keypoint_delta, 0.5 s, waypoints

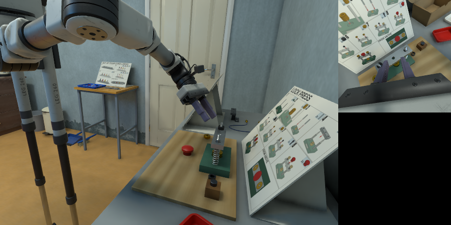R 139 183 569, 54 68 -49, -68 0 -74, 34. Base. Camera 352, 1 29 96, 100 -4 0

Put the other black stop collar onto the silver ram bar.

R529490484410517428364517495 B500500500
